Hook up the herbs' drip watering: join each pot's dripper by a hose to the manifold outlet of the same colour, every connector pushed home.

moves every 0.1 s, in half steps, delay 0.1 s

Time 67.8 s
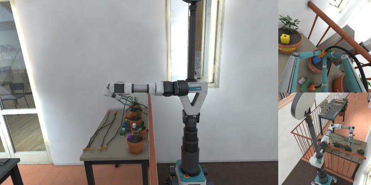C516 R474644659583552519527492404006t500480697i503502700m496502700e460578570

R510516498
R507512499499500502500
R503512499
R502512501
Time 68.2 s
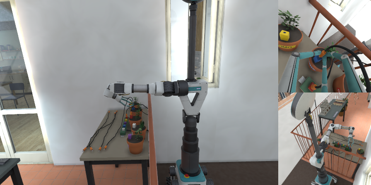C516 R475647659583553519527492404006t500480697i503502700m496502700e460578570

Rt500529489i459476473m542476472
Rt500533487i455474468m546474468
Rt500537484i451471463m550471462
Rt500539483i449470461m552470460
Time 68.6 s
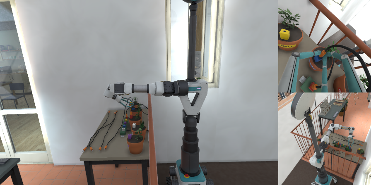C516 R475649659582553519527492404005t500480697i503502700m497502700e460578571

R503500499
hold
Ri449470460
hold
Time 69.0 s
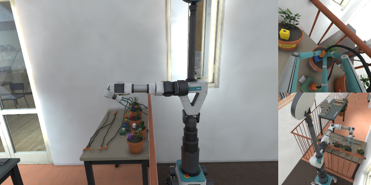C516 R475649659582553519527492404005t500481697i503502700m497502700e460578571

R503508499
R503514499
R503522499t500538483
R503526499
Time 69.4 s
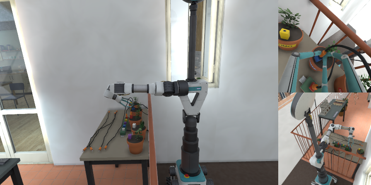C516 R475649659582553519527493404005t500481696i503503700m497503700e460578571

R503524499
R503520499
R503506499
R500498500
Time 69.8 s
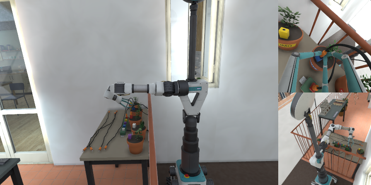C516 R475651659583553519527493404005t500483696i504504700m498504700e460579572

R497498501
hold
hold
hold
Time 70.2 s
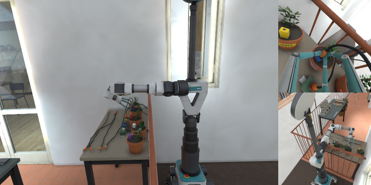C516 R475651659582553519527492404005t500482696i504504700m498504700e460579571

Rt500506497i475484486m523484486
Rt500486501i502500500m497500500
Rt500484500
Rt500484500i501502500
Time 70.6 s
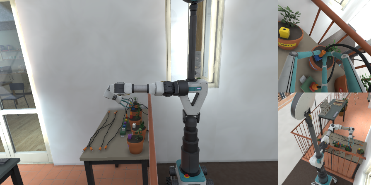C516 R474651659582554519527492404015t500470696i506502700m495502700e460579571

Rt500496501
Rt500504502
Rt500506503
hold
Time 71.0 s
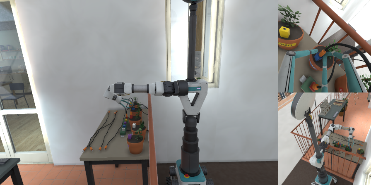C516 R475651659582554519527492404017t500468698i506503700m494503700e460579571

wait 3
R501494498
R497488496
R486480493
R472470489499500502500
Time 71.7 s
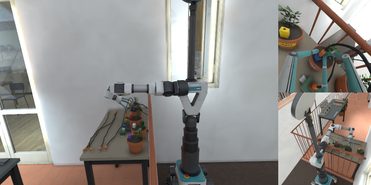C516 R474650659582554519527492404017t500469699i506503700m494503700e460579571

R449456486499498506500
R431444482498498513500
R417436479496496522500
R410432474492494530500e504484493
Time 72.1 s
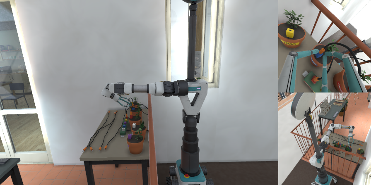C516 R466644657580557519528492404017t500469699i506503700m494503700e460578570

R412430466489488537500e503472481
R419432456485486539500
R427436444483482543500
R434440434482480542500
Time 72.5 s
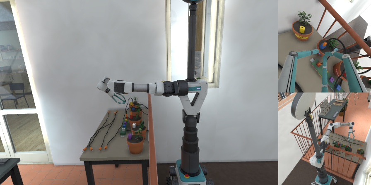C516 R450635651566572519535492407017t500469699i506503700m494503700e461571564

R440446426482478542500
R447452418482478542500
R455456411482478542500
R459460402482476542500
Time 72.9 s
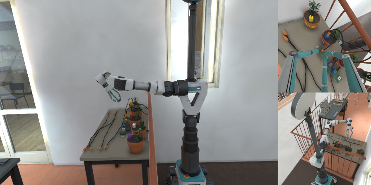C516 R439628639546587518548493412017t500469699i506503700m494503700e465561552

R465466394482474540500
R471472387481472539500
R476480381481472539500
R481486375480472537500
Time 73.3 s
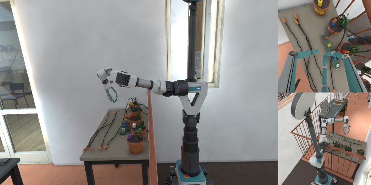C516 R431623622523597513561496421017t500469699i506503700m494503700e474550537

R486492370481470535500
R487498367481468535500
R491506364480468532500
R496512364479468530500
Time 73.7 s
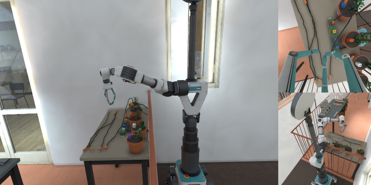C516 R427623600501600504574502432017t500469699i506503700m494503700e487540524

R498520363479468525500
R500526364480468523500
R502536365479466521500
R505542367478468518500
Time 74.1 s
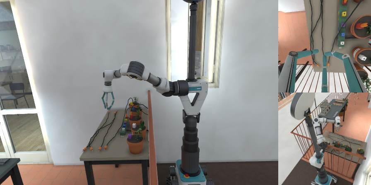C516 R425626577487599492584506446017t500469699i506503700m494503700e499534517

R508552370477468515500
R508560375476468513500
R509570382475468510500
R508580388474470507500
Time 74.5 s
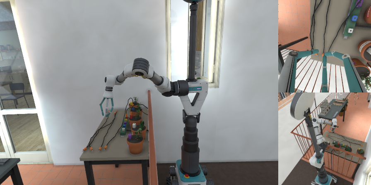C516 R425635555482596477592508461017t500469699i506503700m494503700e504531515

R507592399473472505500
R507604408472472502500e441520538
R508614421474476498500
R508622435476478495500
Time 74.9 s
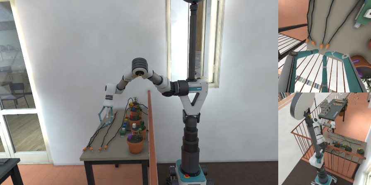C516 R426650538485591461597505475017t500469699i506503700m494503700e497533519

R506620452480484490500
R503610466486490488500
R502586479490494488500
R503560490494498490500
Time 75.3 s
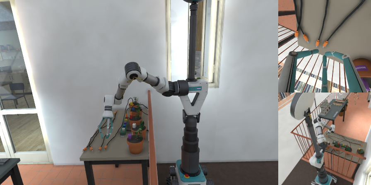C516 R427669529494587451599498484017t500469699i506503700m494503700e486542525

R502532496
R503514499499500497500
hold
hold
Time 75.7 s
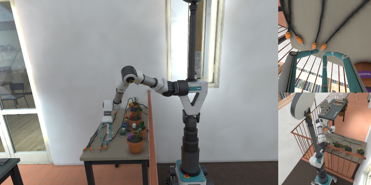C516 R427675527498586450599494485017t500469699i506503700m494504700e483545526

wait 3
R503498504
hold
hold
R501514503500502500500
R500530500500504500500
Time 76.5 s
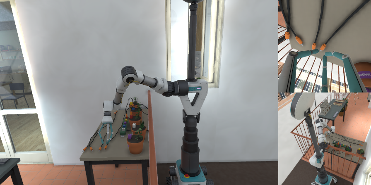C516 R428675528498586450599494485017t500469699i506503700m494504700e483545527

R500542500
R500544500
R502538501500502500500
R502528501
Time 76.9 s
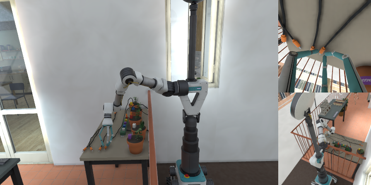C516 R427682527497586450598494483017t500469699i506503700m494503700e480549528

hold
hold
hold
Rt500499501
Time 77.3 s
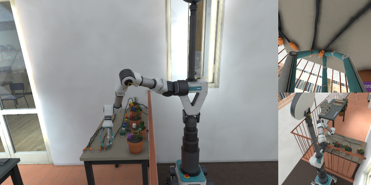C516 R427684527496586450598494482017t500469699i505503699m494504700e479550528

hold
Rt500498501i501499500
Rt500502500i498498500m504498499
R503500499t500505500i497498500
R502500496
Rt500505500
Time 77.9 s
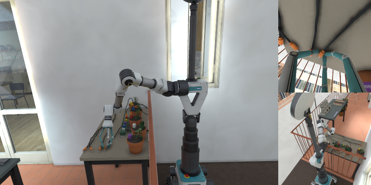C516 R427684527496586450598494482013t500472700i505502700m495502700e479550528

Rt500505500
Rt500505500
R503496499t500501500i497499499
R504484500t500516495i478488489m522488489
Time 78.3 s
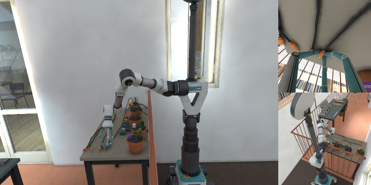C516 R427684527496587450598494482011t500476700i504502700m494502700e479550528

R504470500t500533487i460477474m541477474
R504456502t500537484i454474468m546475468
R504452502t500529489i462479476m538479476
R502464501t500527490
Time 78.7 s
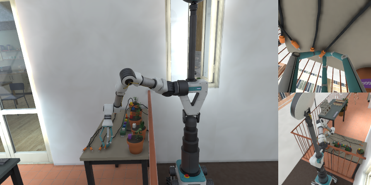C516 R427680527496587450598494482006t500480697i503502699m497502699e481547527

R502478501
hold
hold
hold
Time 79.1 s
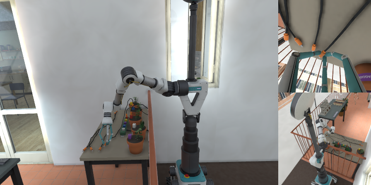C516 R427677527497587450598494482006t500480698i503502699m496502699e482546526

hold
R501488503503502499500
R501476503506504496500
R498454504513506491500
R497434505522510486500
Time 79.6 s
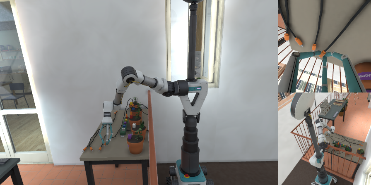C516 R427675527497587452598493481006t500480698i503502699m496502699e484544524

R493416510529514481500
R492402516534516477500
R491396527537518474500
R493396537538518472500t500531487i458475471m542476471
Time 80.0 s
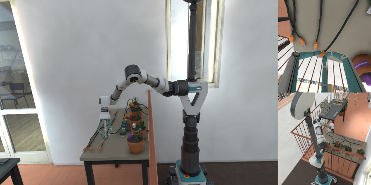C516 R426663529503594466595486472006t500480698i503502699m496502699e493542516

R494402548540520473500t500535485i453473466m546473467
R495408555540520473500t500539482i449470461m550471461
R497416565538520472500m550471462
R500426573538518472500t500534486i454472466m546473467
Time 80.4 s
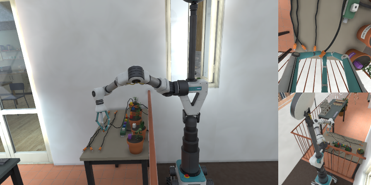C516 R425648538515598485589480459005t500481697i503503699m497502699e494544512

R503438584538518472500t500530489i458475471m542475472
R505448589538518472500t500529489i459475472m541476473
R510458594538518472500t500526491i462477476m537478476
R514470598538518472500
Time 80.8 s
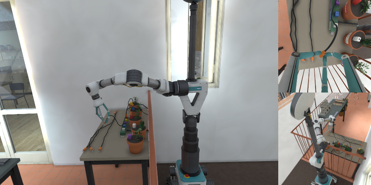C516 R426638552529596504581477446006t500481697i503503699m497502699e489550514

R519484601540518473500
R524494601540520473500
R527506598540520473500
R533518596538518472500
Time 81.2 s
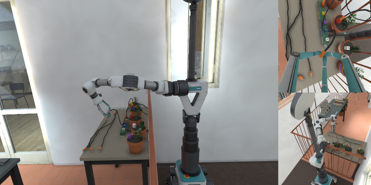C516 R430636568544588520571479433006t500480697i503503699m496502699e482559518

R538532590538518472500
R545542585539518475500
R550552576539518475500
R556560568539518475500
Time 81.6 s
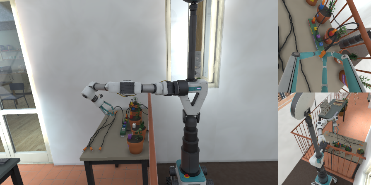C516 R437640583559574532561484422006t500480697i503503699m496502699e476570521

R561570557537518474500
R566578548535516475500
R567580535529514481500e485568517
R564574525523510485500
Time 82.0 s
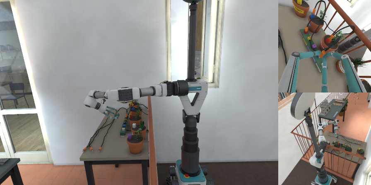C516 R447651592572557539551493415006t500480697i503503699m496502699e474583523

R555560516513508491500
R542542510507504495500m538478476
R526524506
hold
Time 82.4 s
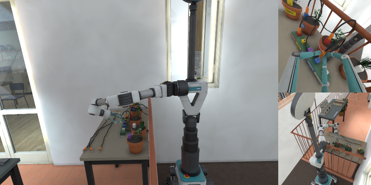C516 R455660595577550540548498412006t500480697i503503699m496502699e474587523

hold
R504500502
hold
hold
R500506500
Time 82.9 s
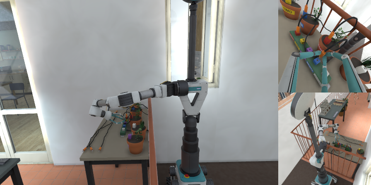C516 R456661595577550540548498412006t500480697i503503699m496502699e474587523

R500516500497498501500
R498522499496498500500
R500526500494498499500
R504522502
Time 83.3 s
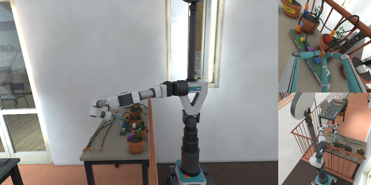C516 R455664594577550540548497412006t500480697i503503699m496502699e473588524

R507520504
R508516502
R505512503
R504512502
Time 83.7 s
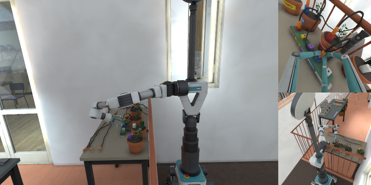C516 R456667595577551540549495413006t500480697i503503699m496502699e473589524

R502512501
R502510501t500531488i458475471m542475472
Rt500535485i453472466m546473467
Rt500539483i449470461m550471462
